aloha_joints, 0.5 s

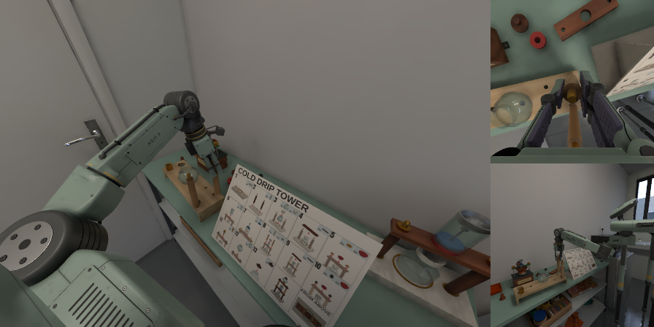R joints -96 101 70 91 -111 -97 -147, 615 352 986, 21 -15 -97, -57 -82 0, 23. Torso joints 600. Base. Camera 235 39 1346, 73 36 -57, 44 -90 0
[-1.669, 1.765, 1.226, 1.594, -1.936, -1.686, -2.566, 0.19, 0.600, 0.000, 0.000, 0.000]

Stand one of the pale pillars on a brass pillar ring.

[-1.517, 1.880, 1.157, 1.481, -2.028, -1.771, -2.545, 0.09, 0.601, 0.000, 0.000, 0.000]
